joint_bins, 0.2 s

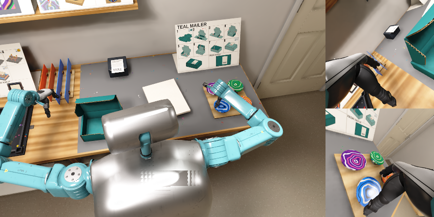R joints 37 71 -25 116 38 -102 91, 466 -482 883, 0 0 -100, 43 -90 0, 96, tips 15 -12 123, 21 104 125, 4 106 126. L joints 93 74 -72 96 85 -64 7, 559 407 979, 0 0 -100, -96 27 0, 96, tips 15 12 123, 21 -104 125, 4 -106 125. Torso joints 231. Base. Camera -205 12 1887, 56 -12 -82, -22 -98 0

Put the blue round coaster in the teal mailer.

121 127 126 125 123 136 131 255 128 128 128 128 128 128 128 128 128 128 128 128 128 128 128 128 255 128 128 128 128 128 128 128 128 128 128 128 128 128
